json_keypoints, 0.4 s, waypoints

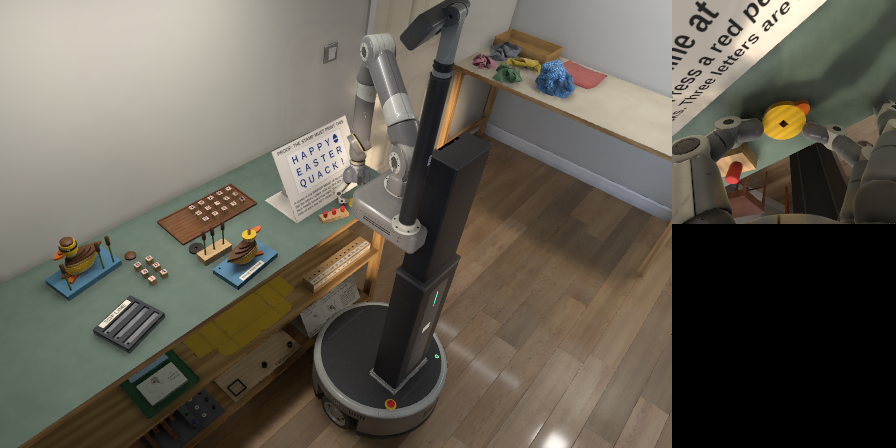R 364 -138 830, -11 5 -99, -63 -78 3, 44, tips 0 -35 158, 30 111 167, 0 32 160, -30 109 168. Base. Camera -641 1210 2202, 47 -58 -67, -73 -68 8
{"arm": {"points": [376.7, -144.5, 949.3, 383.6, -113.4, 829.2, 343.5, -163.1, 831.1], "thumb": [0.0, -35.5, 158.2], "index": [30.3, 111.0, 166.7], "middle": [0.0, 31.6, 160.1], "ring": [-30.3, 109.2, 168.5]}, "base": [0.0, 0.0, 0.000]}

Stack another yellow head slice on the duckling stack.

{"arm": {"points": [377.0, -137.3, 969.3, 379.0, -112.2, 849.4, 348.5, -150.1, 850.9], "thumb": [0.0, -29.5, 155.3], "index": [30.3, 101.8, 172.7], "middle": [0.0, 21.1, 156.6], "ring": [-30.3, 97.9, 175.2]}, "base": [0.5, 0.0, 0.000]}
